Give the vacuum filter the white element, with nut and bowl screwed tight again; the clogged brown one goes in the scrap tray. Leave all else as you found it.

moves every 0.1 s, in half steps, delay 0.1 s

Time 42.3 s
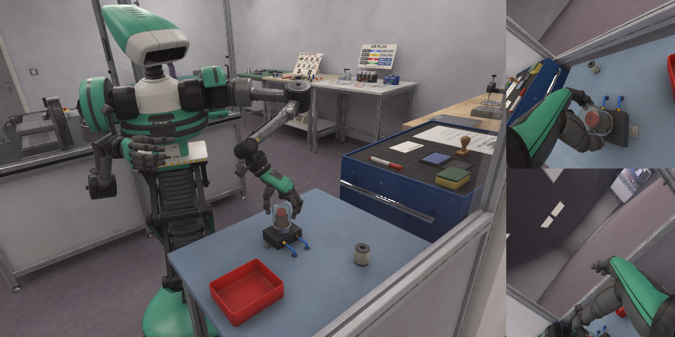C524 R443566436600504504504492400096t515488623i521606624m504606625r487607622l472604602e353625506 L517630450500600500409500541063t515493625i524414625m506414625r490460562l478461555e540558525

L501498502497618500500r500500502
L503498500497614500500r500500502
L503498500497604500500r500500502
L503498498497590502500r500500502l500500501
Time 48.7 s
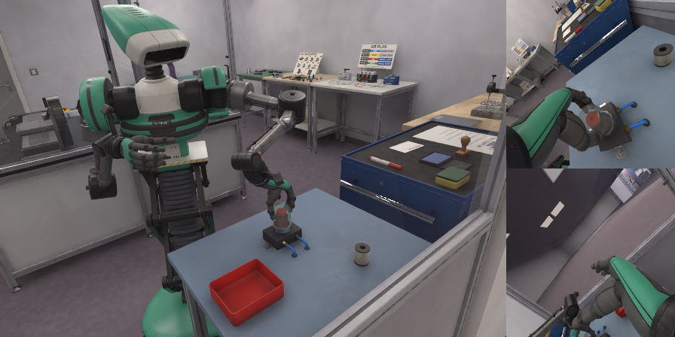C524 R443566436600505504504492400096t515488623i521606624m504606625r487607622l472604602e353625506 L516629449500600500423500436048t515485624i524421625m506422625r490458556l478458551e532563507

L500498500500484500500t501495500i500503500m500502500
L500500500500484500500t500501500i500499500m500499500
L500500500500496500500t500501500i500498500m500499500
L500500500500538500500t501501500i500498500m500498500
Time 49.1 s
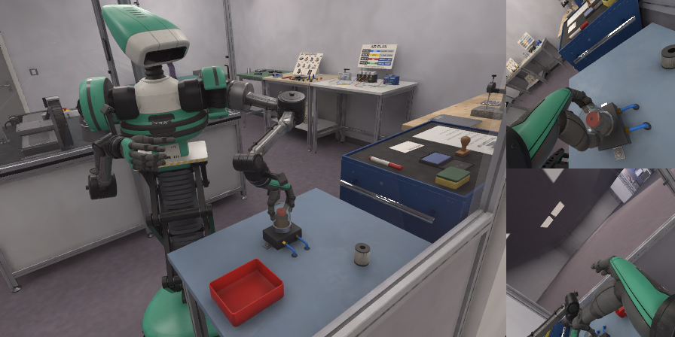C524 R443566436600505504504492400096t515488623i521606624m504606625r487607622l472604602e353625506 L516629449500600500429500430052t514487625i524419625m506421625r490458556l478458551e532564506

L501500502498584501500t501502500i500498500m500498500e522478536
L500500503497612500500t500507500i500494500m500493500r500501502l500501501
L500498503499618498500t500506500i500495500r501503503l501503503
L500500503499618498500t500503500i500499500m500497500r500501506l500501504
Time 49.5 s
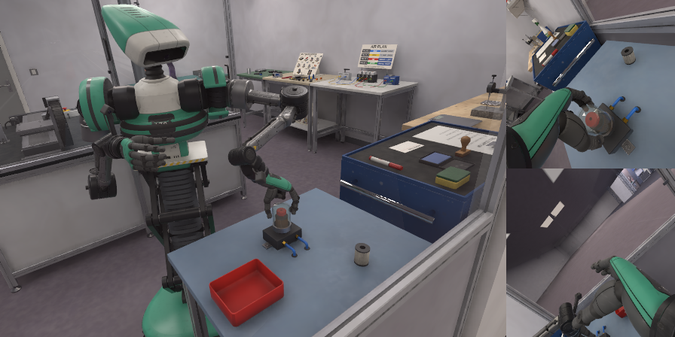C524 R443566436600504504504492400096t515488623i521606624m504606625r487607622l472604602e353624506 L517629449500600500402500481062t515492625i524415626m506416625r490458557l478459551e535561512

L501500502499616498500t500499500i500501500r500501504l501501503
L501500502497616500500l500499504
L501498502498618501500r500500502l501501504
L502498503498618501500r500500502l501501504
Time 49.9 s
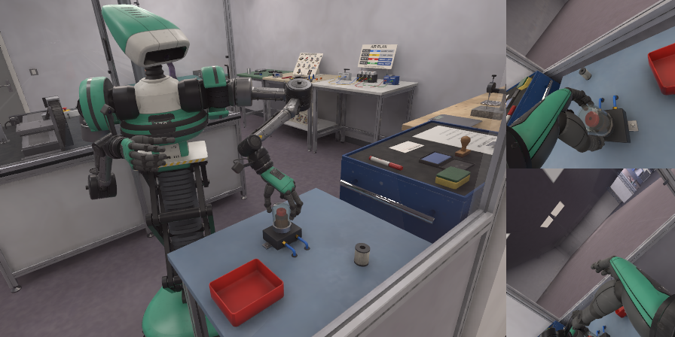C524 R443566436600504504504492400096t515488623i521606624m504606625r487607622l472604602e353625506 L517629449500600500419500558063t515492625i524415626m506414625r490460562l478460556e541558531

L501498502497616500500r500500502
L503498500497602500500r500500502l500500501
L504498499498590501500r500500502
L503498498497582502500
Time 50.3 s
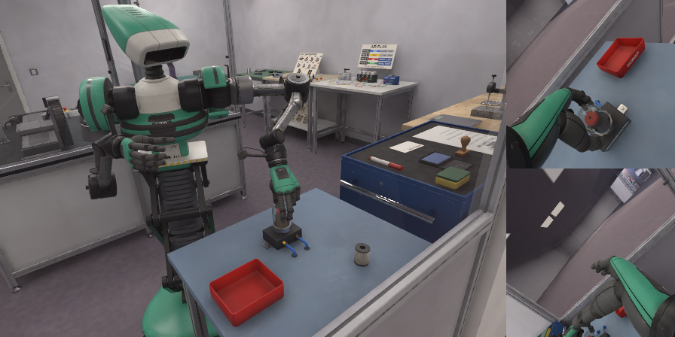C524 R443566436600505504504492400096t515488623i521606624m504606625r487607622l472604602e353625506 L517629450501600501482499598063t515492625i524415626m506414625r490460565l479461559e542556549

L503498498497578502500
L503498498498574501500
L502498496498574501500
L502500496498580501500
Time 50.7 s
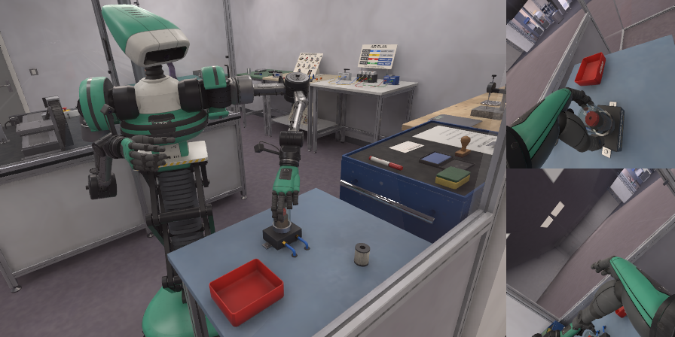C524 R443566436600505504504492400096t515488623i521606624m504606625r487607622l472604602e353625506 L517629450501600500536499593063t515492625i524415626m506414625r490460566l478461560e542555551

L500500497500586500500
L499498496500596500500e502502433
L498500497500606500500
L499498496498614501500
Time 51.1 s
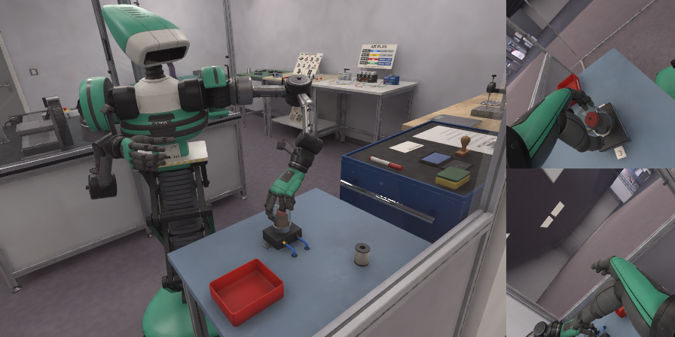C524 R443566436600505504504492400096t515488623i521606624m504606625r487607622l472604602e353624506 L517629449501600500584499555063t515492625i524415626m506414625r490460566l478461560e542556541

L498502497500618500500e481508389
L498500497500618500500
L499500498500618497500
L497502500500618497500e461504406
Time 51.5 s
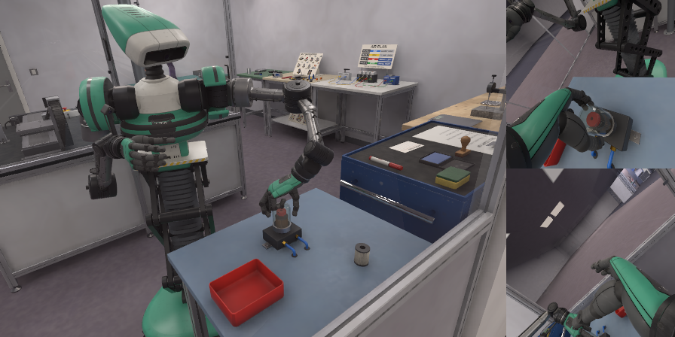C524 R443566436600505504504492400096t515488623i521606624m504606625r487607622l472604602e353624507 L517629449500600499597500476063t515492625i524415626m506414625r490460566l478461560e539557521

L497502500500618497500
L498502501502598496500
L500502500502554496500
hold
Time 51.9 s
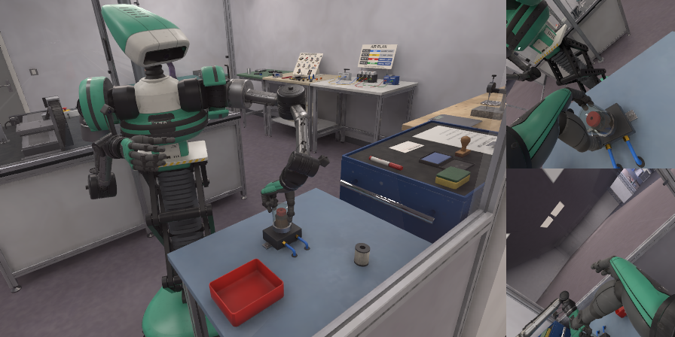C524 R443566436600504504504492400096t515488623i521606624m504606625r487607622l472604602e353624507 L516629448499600499557500418063t515492625i524415626m506414625r490460566l478461560e532558505

L503500500502502499500
hold
hold
L500498500499508498500t500496500i500505500m500505500
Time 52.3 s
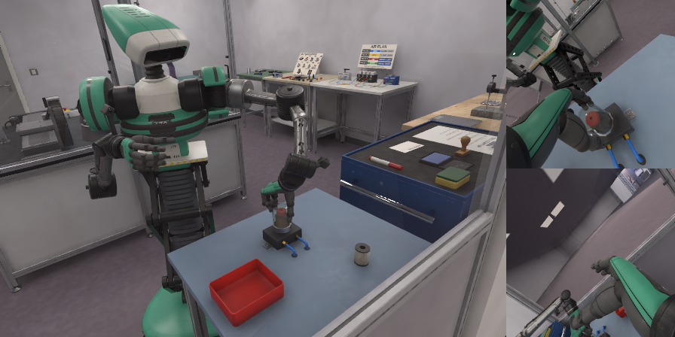C524 R443566436600505504504492400096t515488623i521606624m504606625r487607622l472604602e353624507 L517629448500600500554500416063t515492625i524415626m506414625r490460566l478461560e531559504

L500498500499516498500t500491500i500510500m500511500
L500500500500518500500t500495500i500506500m500507500
L500500500500516500500t500495499i499502499m500501499l500500499e496492491
L503500500500512500500t500486498i499506499m500504498r500499498l501499498
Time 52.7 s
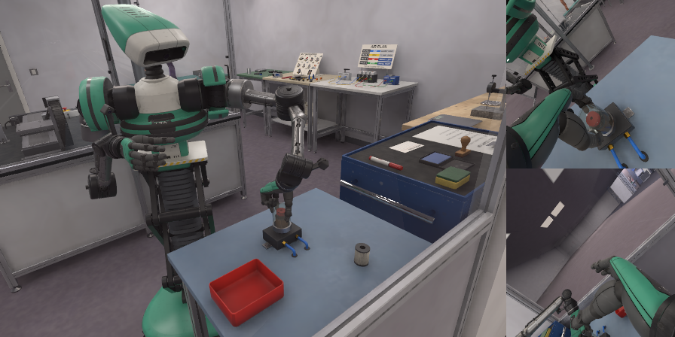C524 R443566436600504504504492400096t515488623i521606624m504606625r487607622l472604602e353624507 L516629449500600500546500411051t515486625i524419626m506421626r490460566l478461560e530558503

L503500500500502500500t501476495i499512498m500510497r500500497l501500497
L501498502502460499500t501476495i499513498m500511497r500500497l501499497
L501498502502414499500t502473494i499518498m500516497r500500497
L503496500500388500500t503473494r500500497l500500498e534502565
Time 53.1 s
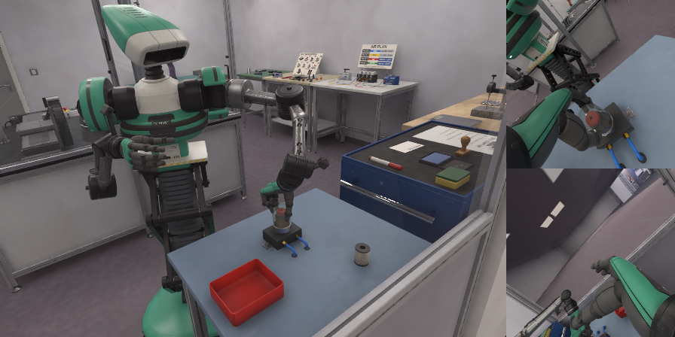C524 R443566436600504504504492400096t515488623i521606624m504606625r487607622l472604602e353625506 L517629448501600500558500419048t514483624i524420625m506421625r490460562l479460556e531558503

L504494502498382501500r500500497l500500498
L504494502500380503500t504472493r500500497l500500498
L502492503501378502500
L502492503501380502500m500514496r500499498l500499498e528484609
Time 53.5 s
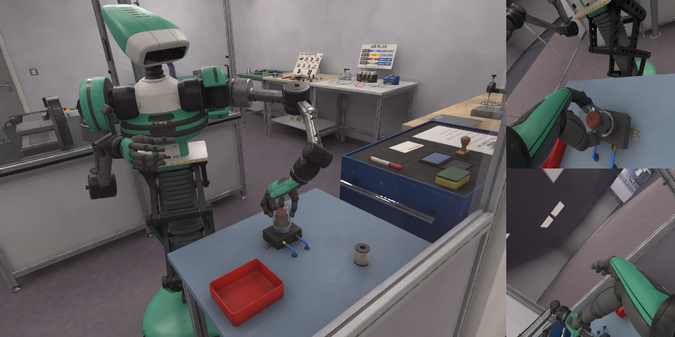C524 R443566436600505504504492400096t515488623i521606624m504606625r487607622l472604602e353624506 L517629449501600500599499487048t513484624i524421626m506422625r490460559l479460554e538558518

L501490504498382501500
L501490504498386501500
L502490506498390501500t505472493r500499499l500499499
L499490506498402501500
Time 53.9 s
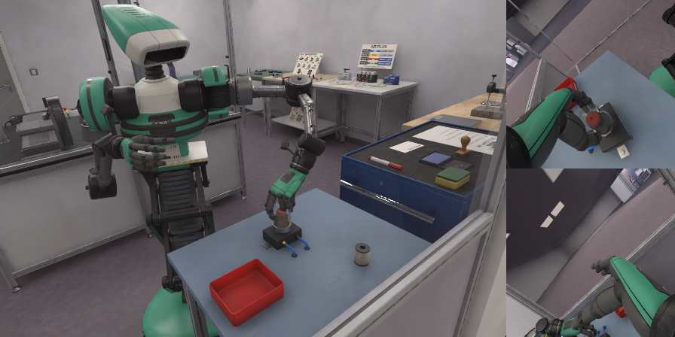C524 R443566436600505504504492400096t515488623i521606624m504606625r487607622l472604602e353624506 L518629449501600501578499562048t513484624i524420626m506422625r490459557l478459552e542556539

L499490506498414501500
L496490505500420500500t505473494m499515496r499499499
L496490505500422500500
L495490504500424500500
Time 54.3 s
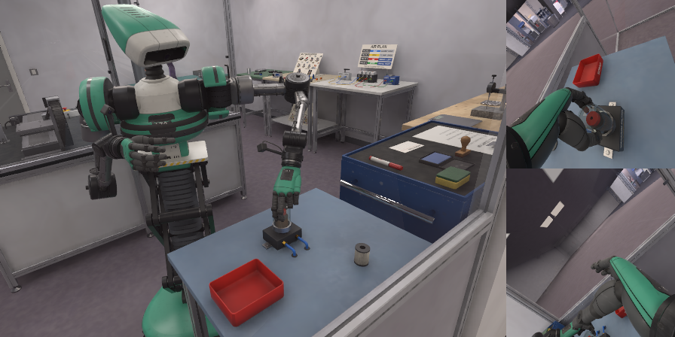C524 R443567436600505504504492400096t515488623i521606624m504606625r487607622l472604602e353624506 L518629449500600501528499596048t514483624i524420626m506422625r490458556l478458551e542555550

L495490504499424498500
L495492504499418498500
L495492504500406500500
L494492502500398500500
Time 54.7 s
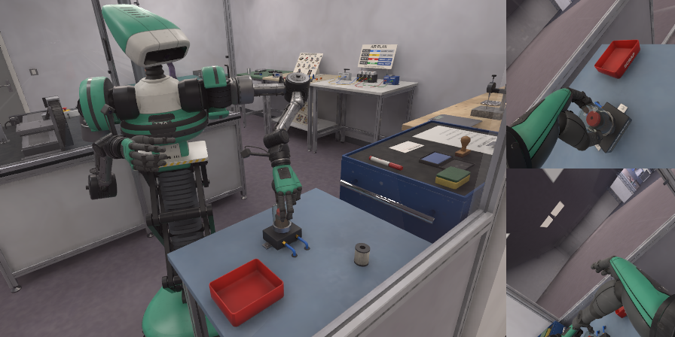C524 R443566436600505504504492400096t515488623i521606624m504606625r487607622l472604602e353624506 L518629450500600501473499596048t516483625i524420626m505422625r490458556l478458551e542555550

L496492501500390500500e499506410
L494492499502384499500e494504389
L494492499502380499500e484506379
L494494499502380499500e475510384
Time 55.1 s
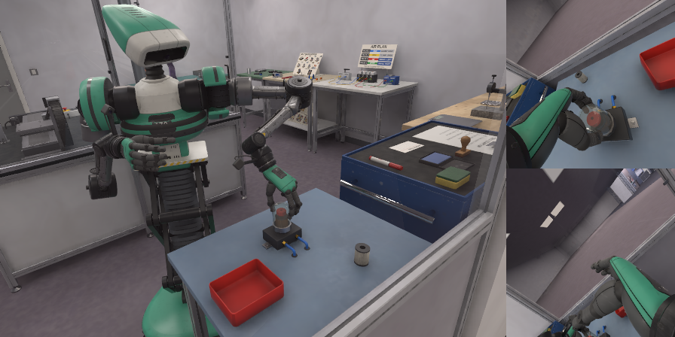C524 R443566436600505504504492400096t515488623i521606624m504606625r487607622l472604602e353625506 L517629450499600500414500550048t516484625i524420626m505422625r490458556l478458551e542557535

L496494498502380499500
L497496500503380500500
L497498500503380500500
L499498498503394500500t501471493e470516440
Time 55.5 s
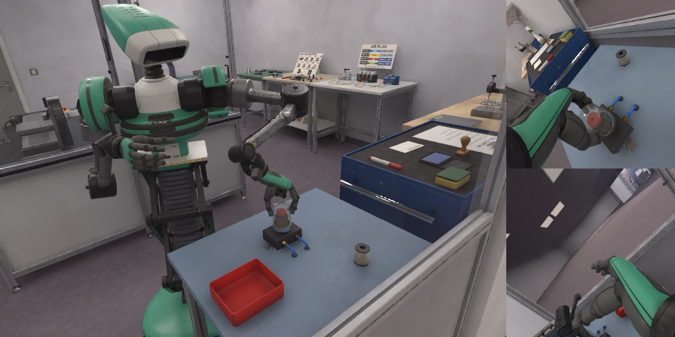C524 R443566436600504504504492400096t515488623i521606624m504606625r487607622l472604602e353624507 L517628450500600499405500470048t517484625i524420626m505423625r490458556l478458551e536560514

L499498498503436500500
L499498498
hold
hold
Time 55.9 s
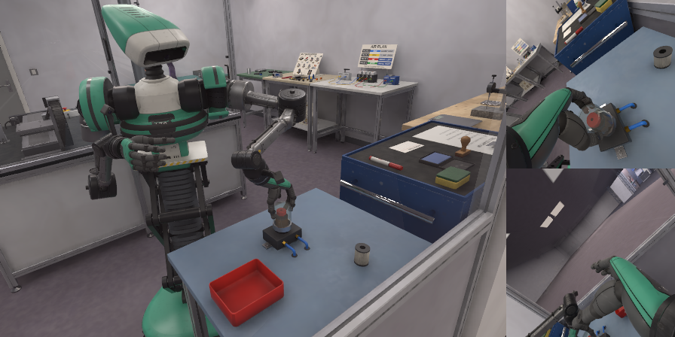C524 R443566436600505504504492400096t515488623i521606624m504606625r487607622l472604602e353624506 L517628449500600500423500436047t516484625i524420626m505423625r490458556l478458551e532562507

L498486501500512500500
L500470500500526500500
L500446500500544500500
L501430502500558500500
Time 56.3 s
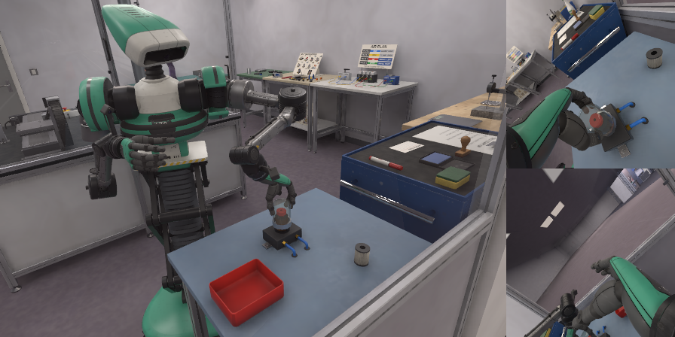C524 R443566436600504504504492400096t515488623i521606624m504606625r487607622l472604602e353624506 L517624449500600500416500445047t516484625i524420626m505423625r490458556l478458551e533561508

L501422504499570498500
L504426509499574498500
L517442525499576498500
L533466543500576500500
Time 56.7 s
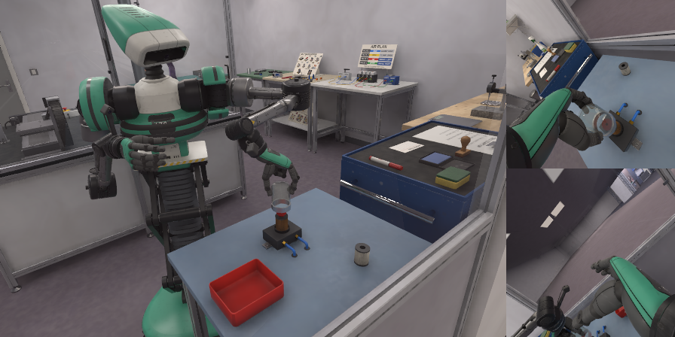C524 R443566436600504504504492400096t515488623i521606624m504606625r487607622l472604602e353624506 L517609450500600500400500491047t516484625i524420626m505423625r490458556l478458551e538555517

L550496565500574500500t500472493
L558518579499574498500
L560534585499574498500
L554542577499574498500e462500685
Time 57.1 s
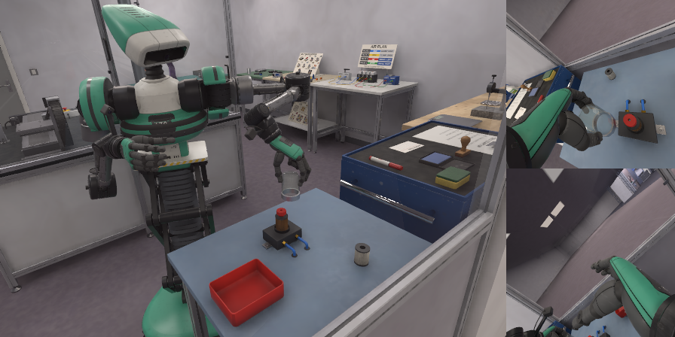C524 R443566436600505504504492400096t515488623i521606624m504606625r487607622l472604602e353624506 L527609463500600500409500542048t514484625i524421626m505423625r490458556l478458551e542554547

L540550555500576500500e454500641
L521558531500576500500e461496595
L512566513500574500500e476492548
L505572504498572501500
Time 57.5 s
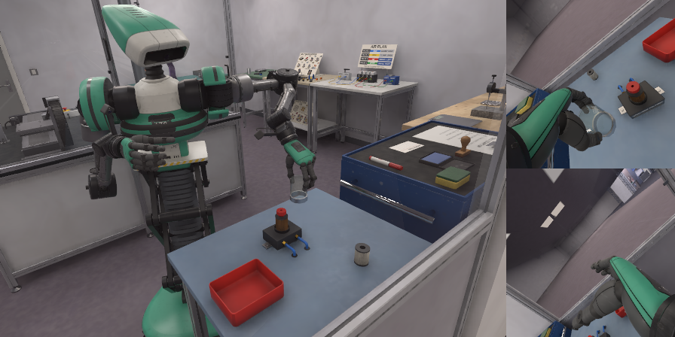C524 R443566436600504504504492400096t515488623i521606624m504606625r487607622l472604602e353625506 L534620474501600501444500583048t514484624i524421626m505423625r490458556l478458551e535553575

L504572499498570501500
L502570499498566501500t503471493m501513497
L502554499498552501500
L502540499498534501500
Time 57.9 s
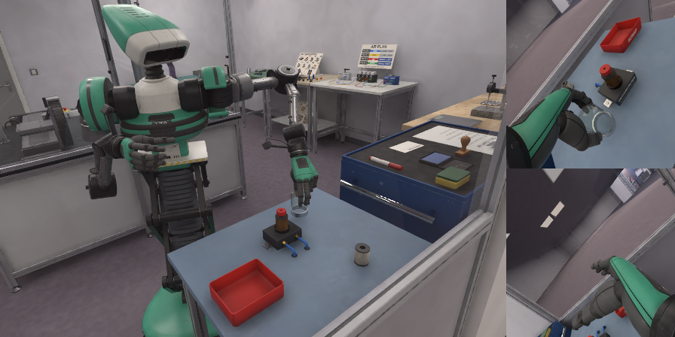C524 R443566436600505504504492400096t515488623i521606624m504606625r487607622l472604602e353624507 L534634474501600500489500599048t514484624i524421626m506422625r490458556l478458551e534551576

L502528499500518500500
L500522500
L500512500
hold
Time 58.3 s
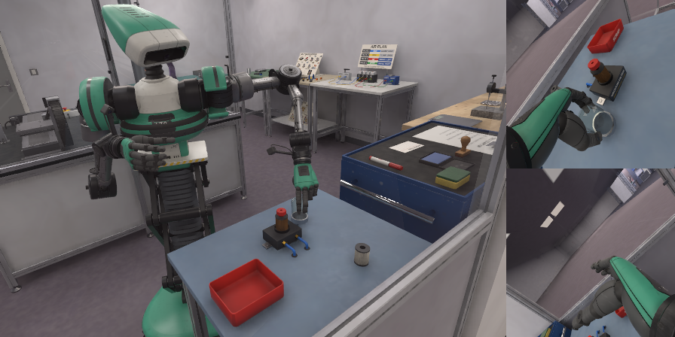C524 R443566436600505504504492400096t515488623i521606624m504606625r487607622l472604602e353624507 L535640474500600500500500600048t514484624i524421626m506422626r490458556l478458551e536550572

hold
L500502500500502500500t502485498i499508499m500507499
L500500500500506500500t500501500i500501500m500501500
L500500500500508500500i500499500m500499500
L500500500500508500500t500501500i500498500m500498500
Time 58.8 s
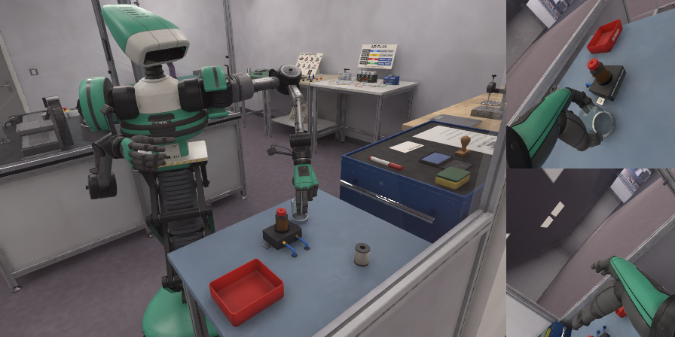C524 R443566436600504504504492400096t515488623i521606624m504606625r487607622l472604602e353624507 L534640474501600500502500600049t514486625i524420626m506422626r490458556l478458551e536550571

L500500500500508500500t500501500i500498500m500498500
L500496500500510500500t500502500i500497500m500497500
L501486502500520500500t500508500i500493500m500492500r500500503l501502502
L501474502500534500500t500507500m500494500r500501504l500501503
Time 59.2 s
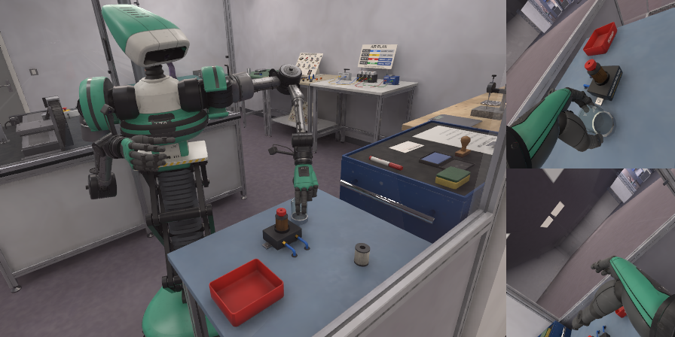C524 R443566436600505504504492400096t515488623i521606624m504606625r487607622l472604602e353624507 L534640474501600500508500600054t514488625i524418626m507419626r490458556l478458551e536550571

L500460500500552500500t500504500i499498500r501503504l500502506
L499446498500568500500r500501505
L495440494500582500500r500500504l500500503
L490438487498592501500t501499500r500499503l501500502
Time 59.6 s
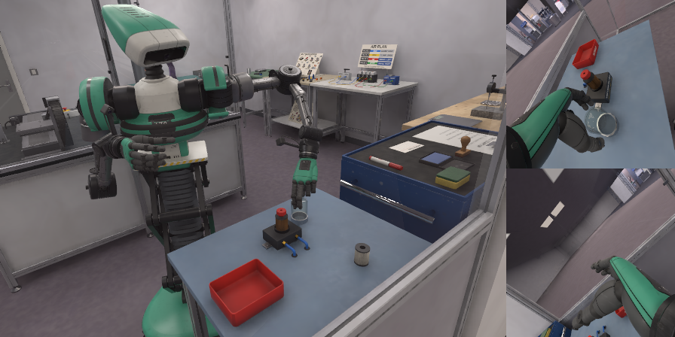C524 R443566436600504504504492400096t515488623i521606624m504606625r487607622l472604602e353624507 L535633474501600501540499592066t514494625i524413626m507414626r490460562l478461557e537551571

L479442469500598500500r500500502
L463448448500600500500r500500502
L451456432502600499500l500500501
L446464423502598499500r500500501
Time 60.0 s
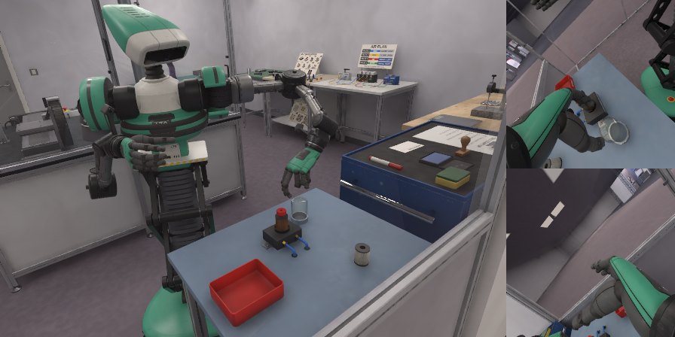C524 R443566436600505504504492400096t515488623i521606624m504606625r487607622l472604602e353624507 L531621468500600499588500548065t515493625i523413626m506414626r490459565l479461559e541553557

L445474421502598499500e495504341
L447484427502598499500e477498341
L460500445499594498500e468500366
L475522467500588500500e465508394
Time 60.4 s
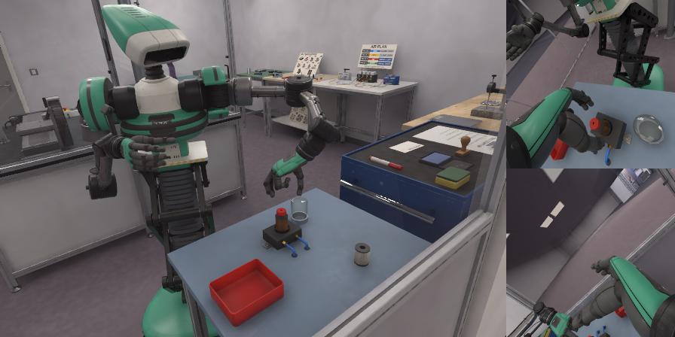C524 R443566436600505504504492400096t515488623i521606624m504606625r487607622l472604602e353625507 L520615453500600500598500480065t515493625i523413626m506414626r490459566l478461560e540555526

L489532486500570500500e471510429
L496528495500548497500
L500518500499526498500
L500510503
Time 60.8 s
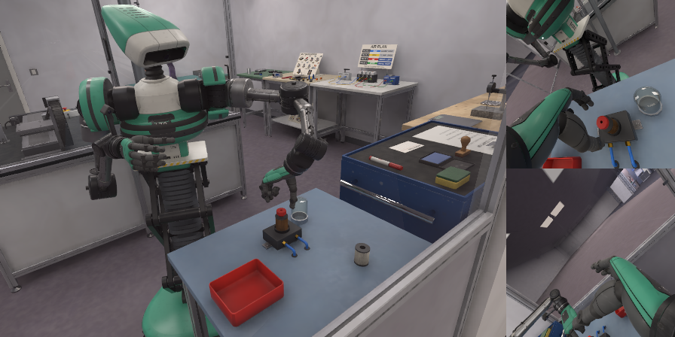C524 R443566436600504504504492400096t515488623i521606624m504606625r487607622l472604602e353625506 L517620448500600500576500436065t515493625i523413626m507414626r490459566l478461560e535556510

L500502500500504500500
L500500500
hold
hold
